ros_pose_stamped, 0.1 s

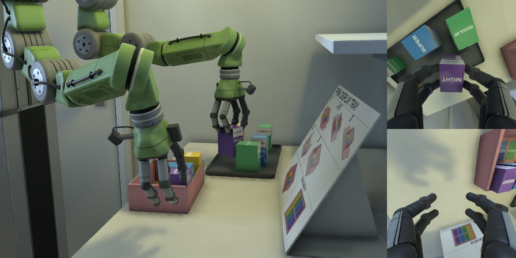R 490 -384 107, 15 27 -95, -2 96 27, 56, tips 19 -36 146, 18 36 147, -18 37 147, -18 -36 146. L 530 119 121, 0 0 -100, -52 -85 0, 41, tips 18 29 146, 18 -28 146, -18 -28 146, -18 29 146. Base. Camera 745 -1184 405, -24 95 -21, 97 24 -2
right_pose: {position: {x: 0.4902, y: -0.3837, z: 0.1065}, orientation: {x: 0.000, y: 0.988, z: 0.138, w: 0.075}}
right_gripper: {position: 0.0562}
right_thumb: {thumb_x: 0.0186, thumb_y: -0.0359, thumb_z: 0.1464}
right_index: {index_x: 0.0184, index_y: 0.0363, index_z: 0.1468}
right_middle: {middle_x: -0.0184, middle_y: 0.0366, middle_z: 0.1469}
right_ring: {ring_x: -0.0184, ring_y: -0.0357, ring_z: 0.1465}
left_pose: {position: {x: 0.5303, y: 0.1186, z: 0.1212}, orientation: {x: -0.962, y: 0.273, z: -0.002, w: 0.001}}
left_gripper: {position: 0.0413}
left_thumb: {thumb_x: 0.0182, thumb_y: 0.0292, thumb_z: 0.1461}
left_index: {index_x: 0.0184, index_y: -0.0281, index_z: 0.1463}
left_middle: {middle_x: -0.0184, middle_y: -0.0284, middle_z: 0.1462}
left_ring: {ring_x: -0.0184, ring_y: 0.0288, ring_z: 0.1461}
base: {forward: 0.0000, left: 0.0000, turn_left: 0.000}

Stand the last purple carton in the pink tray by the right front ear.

right_pose: {position: {x: 0.4900, y: -0.3841, z: 0.1065}, orientation: {x: 0.000, y: 0.988, z: 0.138, w: 0.075}}
right_gripper: {position: 0.0560}
right_thumb: {thumb_x: 0.0186, thumb_y: -0.0365, thumb_z: 0.1466}
right_index: {index_x: 0.0184, index_y: 0.0364, index_z: 0.1467}
right_middle: {middle_x: -0.0184, middle_y: 0.0369, middle_z: 0.1470}
right_ring: {ring_x: -0.0184, ring_y: -0.0360, ring_z: 0.1465}
left_pose: {position: {x: 0.5020, y: 0.0709, z: 0.1427}, orientation: {x: -0.890, y: 0.455, z: 0.002, w: -0.001}}
left_gripper: {position: 0.0264}
left_thumb: {thumb_x: 0.0182, thumb_y: 0.0238, thumb_z: 0.1448}
left_index: {index_x: 0.0184, index_y: -0.0188, index_z: 0.1440}
left_middle: {middle_x: -0.0184, middle_y: -0.0199, middle_z: 0.1436}
left_ring: {ring_x: -0.0184, ring_y: 0.0198, ring_z: 0.1437}
base: {forward: -0.0001, left: 0.0000, turn_left: 0.000}
